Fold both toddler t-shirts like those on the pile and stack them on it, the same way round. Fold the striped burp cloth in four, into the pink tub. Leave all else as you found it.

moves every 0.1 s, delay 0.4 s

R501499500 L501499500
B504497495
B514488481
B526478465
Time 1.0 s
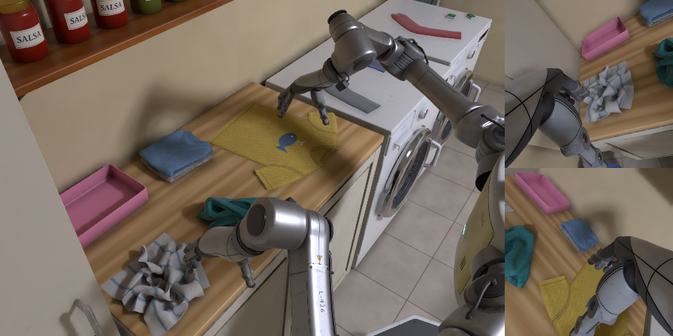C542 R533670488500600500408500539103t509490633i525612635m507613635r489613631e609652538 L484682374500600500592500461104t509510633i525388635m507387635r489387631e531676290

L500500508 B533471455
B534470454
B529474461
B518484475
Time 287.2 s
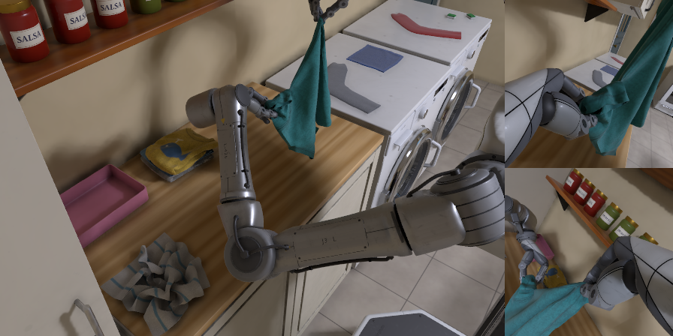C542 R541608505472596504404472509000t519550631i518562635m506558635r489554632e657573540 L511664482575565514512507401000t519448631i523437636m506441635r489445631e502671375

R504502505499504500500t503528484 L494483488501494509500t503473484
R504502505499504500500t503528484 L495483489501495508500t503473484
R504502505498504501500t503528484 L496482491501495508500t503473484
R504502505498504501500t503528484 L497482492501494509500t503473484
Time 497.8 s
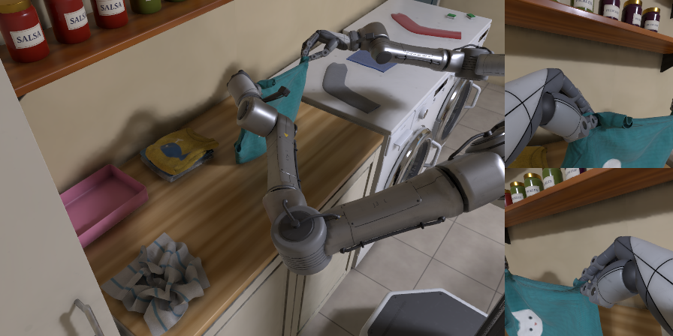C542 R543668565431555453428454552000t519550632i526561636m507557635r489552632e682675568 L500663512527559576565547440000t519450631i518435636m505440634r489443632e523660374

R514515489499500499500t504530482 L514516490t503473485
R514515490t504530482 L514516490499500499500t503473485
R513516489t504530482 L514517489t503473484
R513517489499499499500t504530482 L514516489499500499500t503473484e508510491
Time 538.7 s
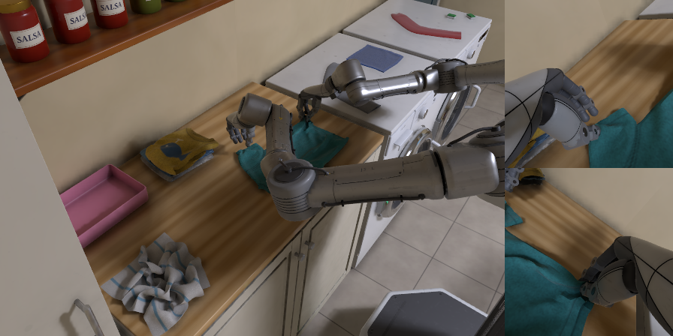C542 R545720558490599494417495555000t519550632i527560637m507557636r489551632e660680559 L492715520507599508553503416015t516465633i525434636m507435635r489434631e522659407

Rt504532481 L500504500499496500500t500501500i500499500m500499500r500499500
Rt504532481m501490494 L501504500500496500500t499504500i500496500m500496500r500496500
Rt504532481 L502504500500497499500t499506500i500494500m500494500r500494500
Rt504532481 L501504500499498499500t499509500i500491500m500491500r500491500
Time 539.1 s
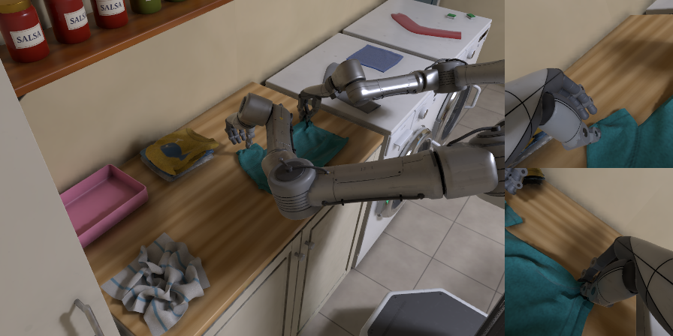C542 R545720558490599494417495555000t519550632i527560637m505555635r489551632e660680559 L492716521508599507558502419022t515469635i525430635m507430635r489429631e523661409

Rt504532482 L501505500
Rt504532482 L501506499
Rt504532482 L501507499
Rt504532482 L501507499
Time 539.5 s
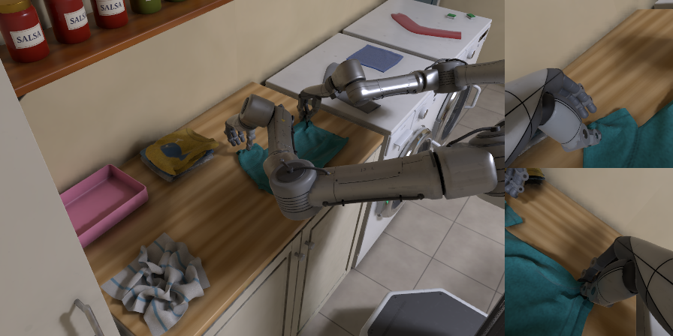C542 R545720558490599494417495555000t519550632i527560637m506555635r489551632e660680559 L491719521508599507563500422030t515472635i525426635m507426635r489425631e524662411

Rt504532482 L501508499
Rt504532481 L501509500
Rt504532481i492473487 L501509500
Rt504532481 L501505499
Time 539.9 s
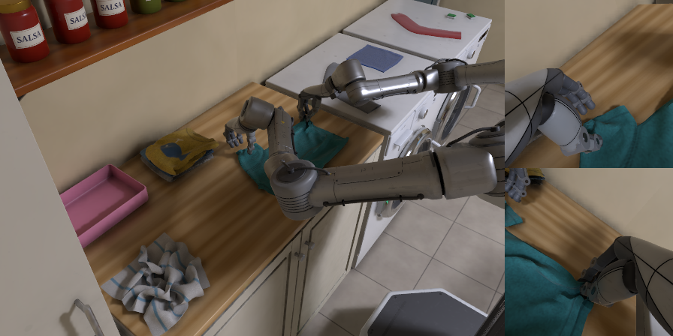C542 R545720558490599494417495555000t519550632i527560637m506555635r489551632e660680559 L491722521509599506563499423043t514479634i525420635m507419635r489419631e524664411

Rt504532481
Rt504532481
Rt504532481 L501501499
Rt504532481 Lt500498500i500501500m500501500r500502500
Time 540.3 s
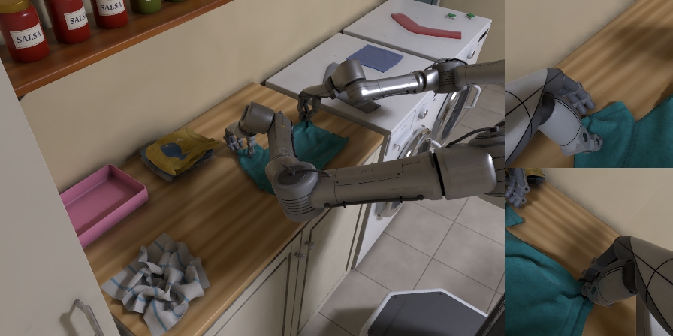C542 R545720558490599494417495555000t519550632i527560637m506556635r489551632e660680559 L491726521508599506563499423043t514479634i525420635m507419635r489419631e525666412

Rt504532481 L502501498t501495499r500505500
Rt504532481 L502501497t501490498i500504499m500502499r500506500
Rt504532481 L502501497t501482496i499508498m500505499
Rt504532481 L502501497t502474493i499514497m500508498
Rt504532481 L502500497t503467487i498519495m499511497r500501500
Rt504532481 L503499496499500499500t502476490i499515496m499510498r500503500
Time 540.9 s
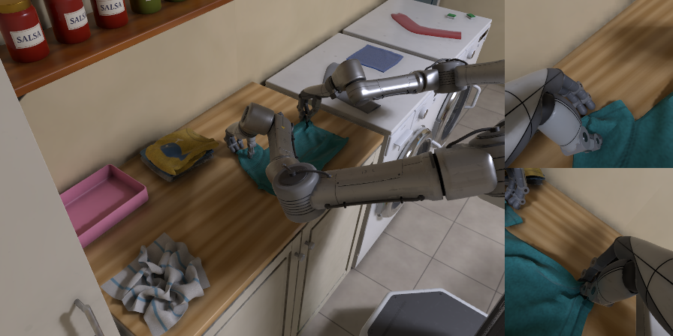C542 R545720558490599494417495555000t519551632i527560637m506556635r489551632e660680559 L491726521508599506563500423040t514476634i525421635m507420635r489422631e525666412

Rt504532481 Lt500488495m500508499r500506500
Rt504532481 L502499497t499491497i499509498r500506500
Rt504532481 L502499497t499493498m500503500r500505500
Rt504532481 L503499497499500499500t499494498i499510498m500504500r500504500
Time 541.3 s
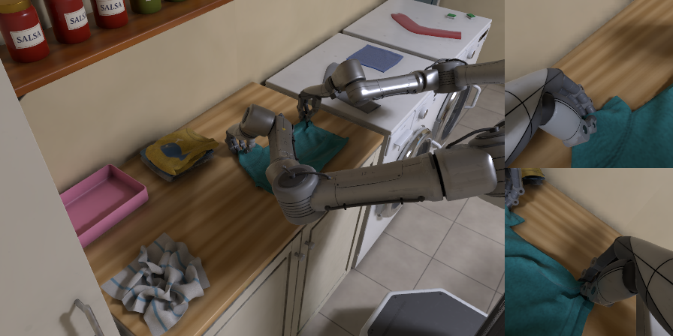C542 R545720558490599494417495555000t519551632i527560637m506556635r489551632e660680559 L492726520508599506563499423001t519449627i524435632m506430632r489425631e525666411

Rt504532481 L503499497t499494498r500504500
Rt504532481 Lt499492497i499511497m500505499
Rt504532481 L502500497t500488495i499512496m500505498r500503500
Rt504532481 L502500497t500485493i499514495m500506498
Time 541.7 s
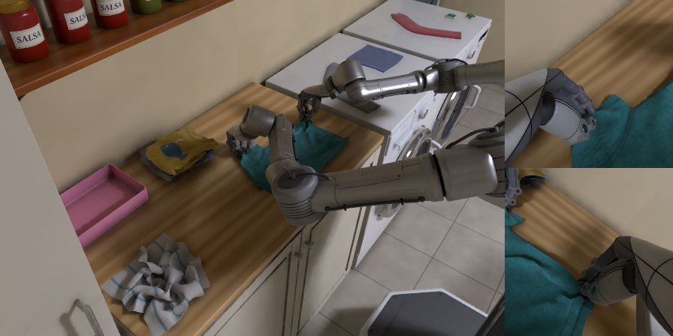C542 R545720558490599494417495555000t519551632i527560637m506556635r489551632e660680559 L493726519509599505563498423000t519449628i524434633m506433633r489432631e525666410

Rt504532481 L502500497t501480490i498518493m500508497r500502500
Rt504532481 Lt502479489
Rt504532481 L502500498t502479489i498519492m499509497r500502500
Rt504532481 Lt502478488i498520492
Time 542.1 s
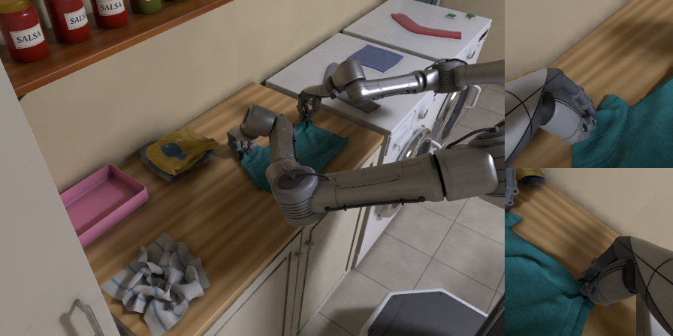C542 R545720558490599494417495555000t519551632i527560637m506556635r489551632e660680559 L493726518510599505563497423000t519449629i524435634m506435633r489436631e525666409

Rt504532481 Lt502478488m499509497
Rt504532481 Lt502478488m500509497r500501500
Rt504532481 Lt502478488i496521492r500501500
Rt504532481 Lt502478488
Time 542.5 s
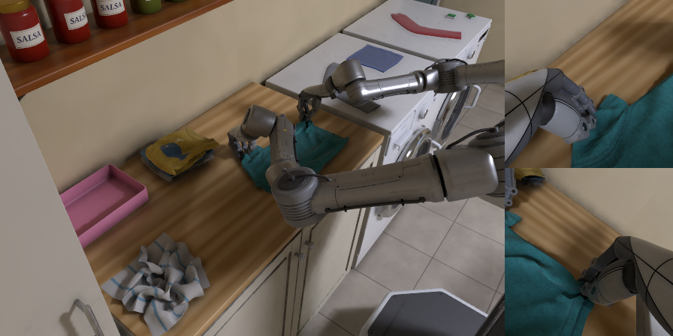C542 R545720558490599494417495555000t519551632i527560637m506556635r489551632e660680559 L494726518510599505563497423000t519448629i526435635m506436634r489438631e525666409

Rt504532481 L501500499t502477487m500509496r500502500
Rt504532481 L501499498t502476487i496522491
Rt504532481 L503495498500499500500t502476487m500510496
Rt504532481 L504491497501498501500t502476487
Rt504532481 L504488496502498502500t502476487r500501500
Rt504532481 L504487496t502476486i495522490e497495496
Rt504532481 L505487497501498501500t501481490i495519492m500509496e498495496
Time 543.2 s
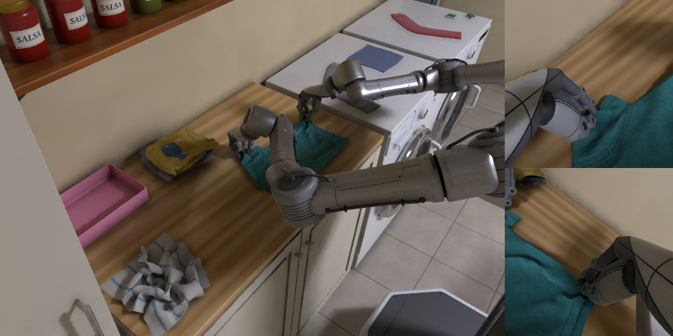C542 R545720558490599494417495555000t519551632i527560637m506556635r489551632e660680559 L494726517510599505563497423000t519448630i526436635m506437634r489441631e525666408

Rt504532481 L505487497502498501500t500489495i495514495m500507498r500501500e498496497
Rt504532481 L505487497502498502500t499494498i495511496m500505498e499499497
Rt504532481 L504488497502498502500t499494498
Rt504532481 L504488497t500493498m500505498
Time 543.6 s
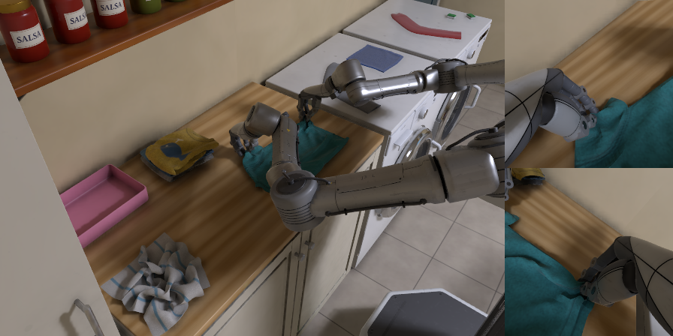C542 R545720558490599494417495555000t519551632i527560637m506556635r489551632e660680559 L495722516508599507565500424000t519447630i528436636m506437635r489442631e524665405

Rt504532481 L504488496501499501500t500493498
Rt504532481 L503491497501499501500t500493497
Rt504532481 Lt500493497
Rt504532481 Lt500493497
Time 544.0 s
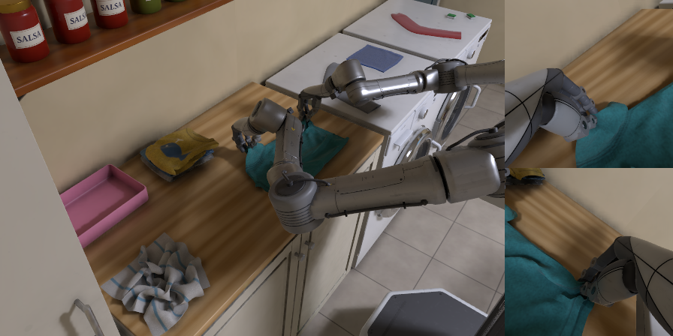C542 R545720558490599494417495555000t519551632i527560637m506556635r489551632e660680559 L496717515505599510568504426000t519448630i525436636m506438635r489442631e523665403

Rt504532481 Lt500493497
Rt504532481 L501499500t500493497
Rt504532481 Lt500493497
Rt504532481 Lt500493497
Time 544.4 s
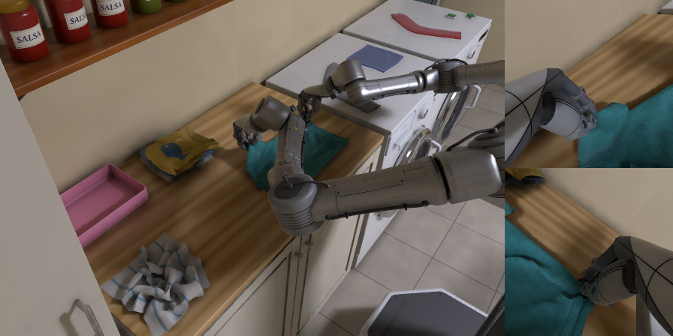C542 R545720558490599494417495555000t519551632i527560637m506556635r489551632e660680559 L497714514504599511568505427000t519448631i525435636m506438635r489443631e523664401

R502498499501500501500t504532481 L503497498501499501500t500493497
R503496498502500503500t504532481 L507492494503498502500t500493497
R504495497502501504500t504532481 L511490491503497503500t500493497
R505495497503501504500t504532481 L512490490503497504500t500493497
R505495497503501505500t504532481 L512492491504497504500t500489495i498515494m500506497
R505497497503501505500t504532481 L511493492504497504500t501486494i497517494m500507497
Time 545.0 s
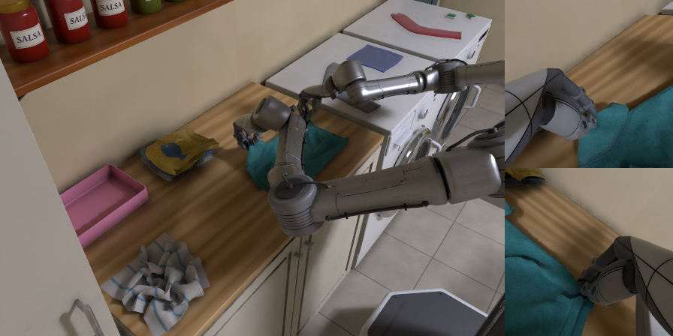C542 R545720558489599495417493555000t519550632i527560637m506556635r489551632e660680559 L498713514503599512569507428000t519448631i525435636m506438635r489443631e523664401

R504498497503500504500t504532481m499489494 L511495492503497504500t501482491i497519492m500508496
R504498497503500504500t504532481 L512497491503497503500t501484492i497518493
R505499497503501504500t504532481 L512498490504497504500t501482491i497519492
R506499496503501505500t504532481 L512499490504497505500t500489495i497514494m500506497
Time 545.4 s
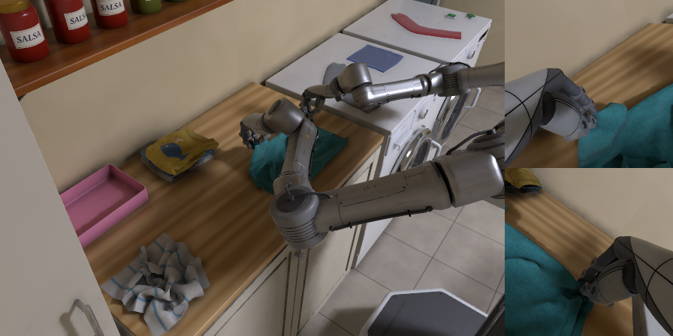C542 R547718556482598499418485556000t519550633i527560637m506555635r489551632e663683559 L502709511497598518572515432000t519448631i526435636m506438635r489443631e524667395

R506500495503501505500t504532481 L513500490504497505500t500489495e506511492
R506500496503501505500t504532481 L513502490504496505500t501486494i496516494m499508497e507512492
R506500495504501505500t504532481 L513503490504496505500t500487494e508514493
R506501495504502505500t504532481 L513503491504496506500t501486494e509516494
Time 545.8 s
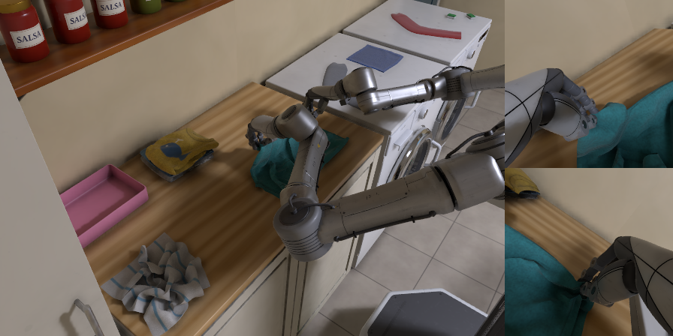C542 R548717556476597504420478556000t519550633i527560637m504555635r489551632e667686558 L506708507490597523574523436000t519448631i527436636m507438635r489443631e526671391

R506501495503502504500t504532481 L513504491504496506500t500489495i497514495m500507497r500501500e510516494
R506500495503501504500t504532481 L513504491505496505500t501485493i497517493m500508496
R506501495504501505500t504532481 L512504491505496505500t501482491i496519493m500509496
R506502495504501505500t504532481 L511505491504497506500t501485493i496517493m500508496
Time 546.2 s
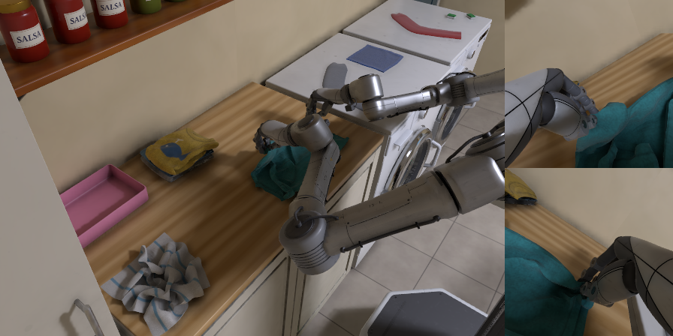C542 R550718554469595510423469556000t519550633i527560637m504554635r489551632e671690555 L511709503481594528575532442000t519448631i526436636m506438636r489443631e529677386

R506502496503501505500t504532481 L512506491503498506500t500489495i497515495m500507497
R506503496503501505500t504532481 L512508492503498506500t500490496i497514495
R506505496504501505500t504532481 L511510492504498506500t500488495i497515494
R505505495504501505500t504532481 L510511491504497506500t500492496i497513495m500506497e511513494
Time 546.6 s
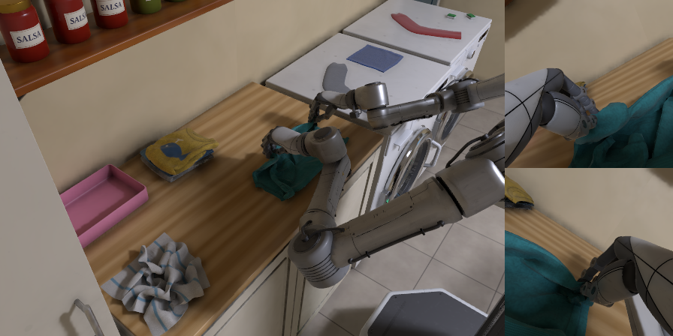C542 R552718552463592515426461555000t519550633i527560637m504554635r489551632e674695552 L516711500471590533575542449000t519448631i526436636m506438636r489443631e534684383

R505506495504501504500t504532481e506508493 L510511492504497506500t500492496
R505506496504501504500t504532481 L510512492504498506500t500491496
R504505497502501504500t504532481 L508510494503499504500t500491497
R503502498t504532481 L504504497t500491497
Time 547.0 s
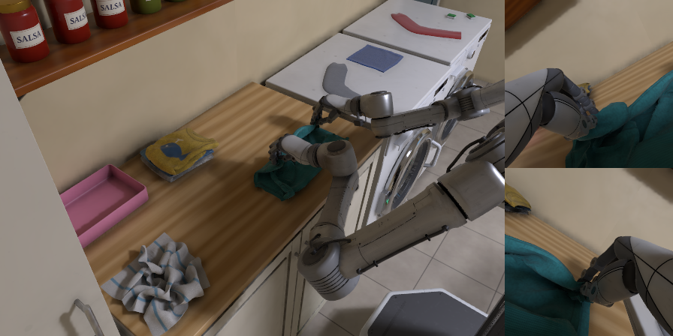C542 R554720551457588520430453554000t519550633i527560637m504554635r489551632e678699548 L520714496462585536572552454000t519449631i526436636m506438636r489443631e539690380

Rt504532481 Lt500491497
Rt504532481 Lt500491496
Rt504532481 Lt500491496
Rt504532481 Lt500492496
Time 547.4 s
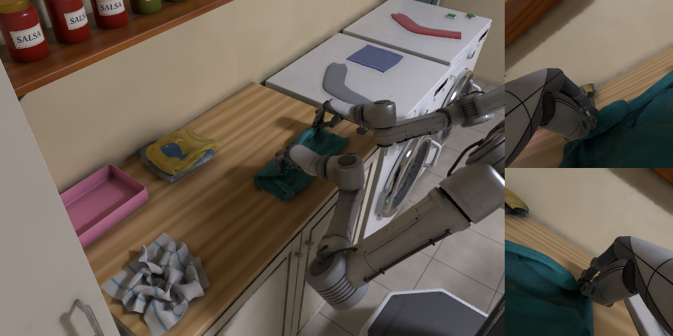C542 R555722550452584524434447553000t519550633i527560637m504554635r489551632e681703545 L523719494455581539570559458000t519449631i526436636m506438636r489443631e544695377

R501499499501500500500t504532481 Lt500491496
Rt504532481 L500499500t500491496
Rt504532481 Lt500491497
Rt504532481 Lt500491497
Rt504532481 Lt500491496
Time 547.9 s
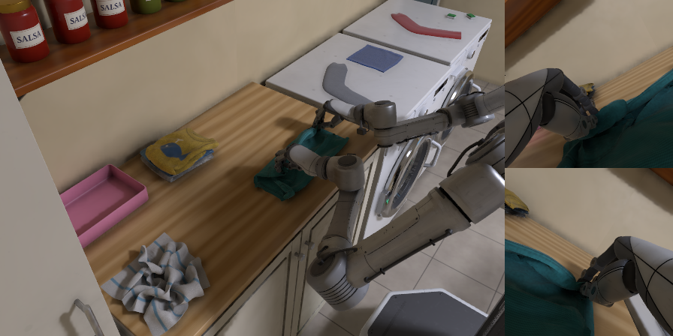C542 R555722550452584524434447553000t519550633i527560637m504554635r489551632e682703545 L523719494456581539570559458000t519449631i526436636m506438636r489443631e544695377

Rt504532481 L501499499t500491496
Rt504532481 Lt500491496
Rt504532481 Lt500491496
R501499500499500500500t504531482i493474488 Lt500492497
R502498500497500497500t502523488i494480491m501494496r500503500 L500498500498499497500t499496499i498510497m500505498r500499500
R503498499494500493500t500507497i497489496m502499499r500505500 L500497500495499492500t498505502i498505498m500502499r500496500
R503498499493500491500t498491501i499500498m501506500r500508500 L501497500494500490500t498513503i499501499m500499500r500493500
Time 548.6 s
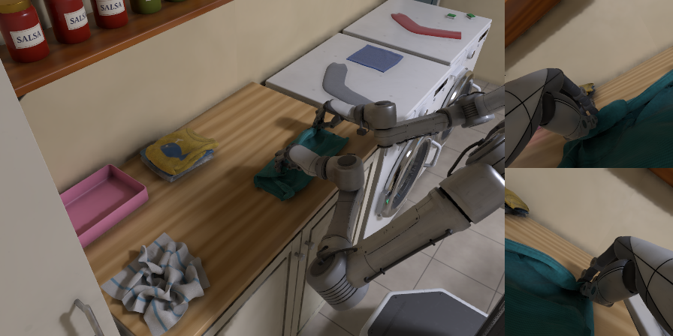C542 R555722550452584525434447553000t519550633i527560637m504554635r489551632e682703545 L523719494456581539570559458000t519449631i526436636m506438636r489443631e544695377

R503498499493500491500t498492502i500496498m501503500r500505500 L502497499494500490500i499502499m500500499r500495500
R504497498493500491500t498488503i499499498m501506501r500506500 L503497498494500490500t498512502i500496500m500496500r500494500e490490506
R504497498493500490500t498492502r500503500 L502497498494500490500t499504500i500499500m500499500r500499500
R504498498493500490500t499493500i500505499m500506500r500506500 L502497498494500491500t499504500i500496500m500496500r500496500
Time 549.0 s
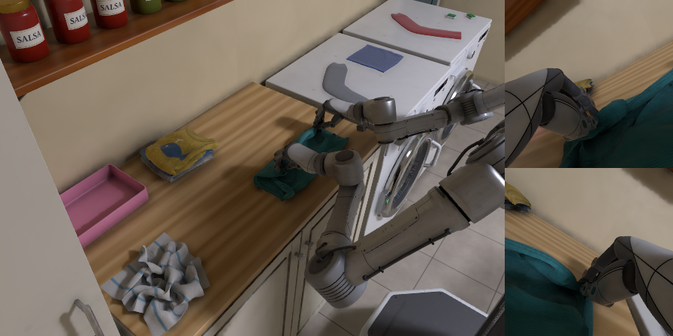C542 R556722549458589520431455556000t519550632i526562637m506555635r489555632e681702546 L523718494462585535574551456000t518452633i525437636m506438636r489441631e543695378

R504498498492500491500t500500499i500502500m500501499r500501500e489486511 L503497498493500490500t500500499i500499500m500499500r500499500
R504497498492500491500t500499499i500504501m500503500r500503500 L504498497493500490500t499503500i500495500m500495500r500495500
R503496498492500490500r500502500 L504498497494500490500t500501500i500498500m500498500r500498500
R503497498493500490500t499495500i500505500m500505500r500506500 L505499496494500489500t499504500i500496500m500496500r500496500
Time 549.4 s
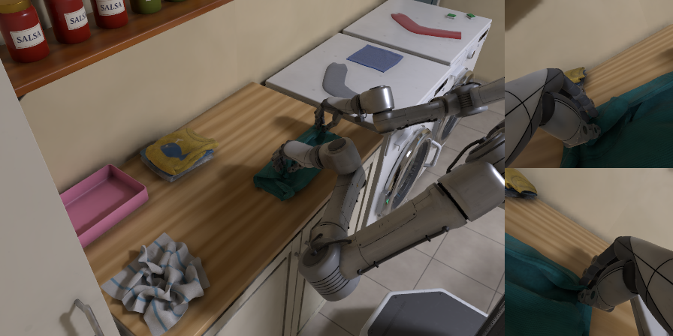C542 R558722548471595510425471560007t516538635i525560635m507562636r489562631e677697550 L524718493475593527581536453012t516464634i525436635m506436635r489435631e539691380

R503497497493500490500t500499500i500502500m500501500r500502500 L506499495493500489500t500502500i500498500m500498500r500499500
R503497497492500490500t499496500i500504500m500504500r500504500 L506498494493500490500t500503500i500497500m500497500r500498500
R504498498492500491500t499496500i500504500m500504500r500504500 L507499494494500490500e493490504
R505498497495500494500 L508499494495500492500
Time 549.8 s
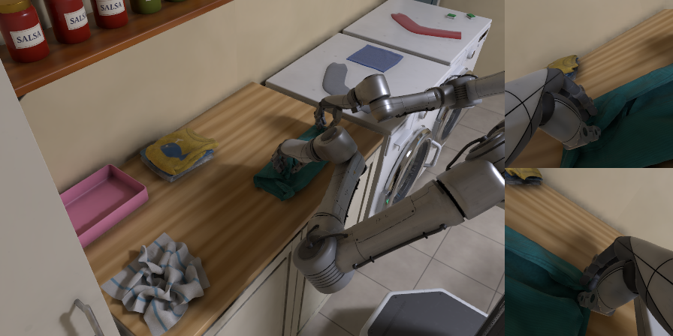C542 R560722547485599498422489562012t516536634i525565636m507565635r488565631e673692554 L526718491490598519585518450018t516466634i525432635m506432635r489431631e537688382

R506499496497500496500t500499500i500501500m500501500r500501500 L508499493497500495500t500501500r500499500
R506499496498500497500t500499500i500501500m500501500r500501500 L508500493498500496500r500499500
R505498496498500498500 L509501493497500496500
R504499496498500498500 L508500494497500496500
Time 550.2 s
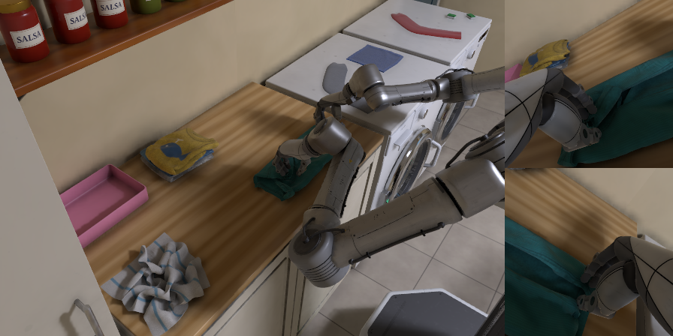C542 R561721546498599488422506562022t515531634i525570635m507570635r488571631e668688557 L529718489505599509586500449024t515469634i525429635m506429635r489429631e534684384

R504499497498500498500t500499500i500501500m500501500 L506499496498500497500t500501500i500499500m500499500r500499500
R503496498 L505497497
R503491499501500501500t500499500i500501500m500501500r500501500 L504493497501500500500t500501500i500499500m500499500r500499500
R502486499501500503500t500499500 L503488497502500501500t500501500i500499500m500499500r500499500
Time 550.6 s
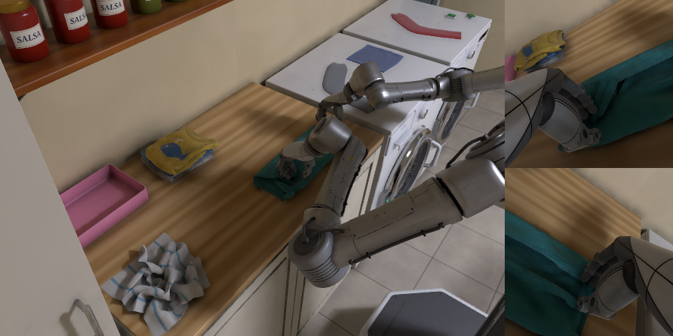C542 R564721544502599484422512562025t515530634i525571635m507571635r488572632e668687557 L533719486511599505586493449025t515470634i525429635m506429635r489428631e534684383

R502483499501501503500t500499500i500501500m500501500r500502500 L503484497502500502500t500501500i500499500m500499500r500499500
R502480499501501503500t500499500i500501500r500501500 L503481497502500502500t500501500i500499500m500499500r500499500
R502480499t500499500i500501500m500501500r500501500 L503481498503500501500t500501500i500499500m500499500r500499500
R502482499500500502500t500499500 L502483499502500501500
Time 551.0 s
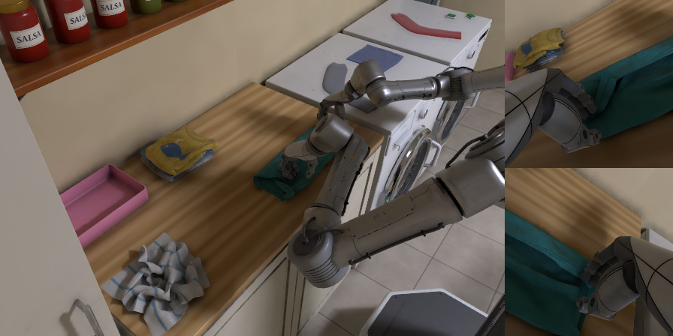C542 R565719543502599484422512562026t515529634i525572635m507572635r488573632e668687557 L534717485513599505586491449027t515471634i525428635m506428635r489427631e533683383

R501485499500499502500t500499500i500501500m500501500 L501486499502501501500t500501500i500499500m500499500r500499500
R500489499500498502500 L500489499502506501500
R498492499499497501500t500499500i500501500m500501500r500501500 L498491499502510500500t500501500i500499500m500499500r500499500
R495493499499496500500e495492504 L494492499502512499500e493485486
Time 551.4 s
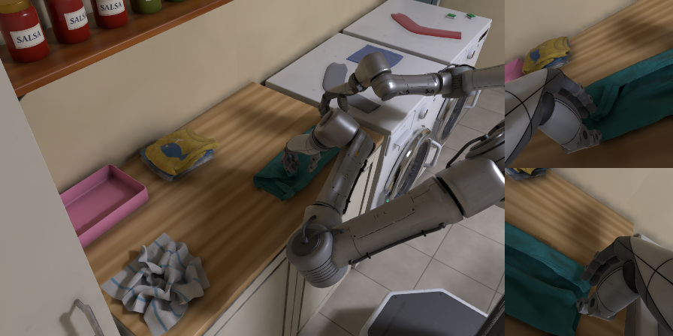C542 R565711543498599485423508563028t515528634i525573635m507573635r488574632e668685559 L535710484511599509586495449029t515472634i525427635m506427635r489426631e533682382

R493493499499496500500t500499500i500501500m500501500e493492504 L491492499502513499500t500501500i500499500m500499500r500499500
R491494498499496500500e491494502 L488492498502513499500
R489495497499496500500t500499500i500501500r500501500e489495500 L486493498502513499500t500501500
R486495497500497501500 L483494499502512500500
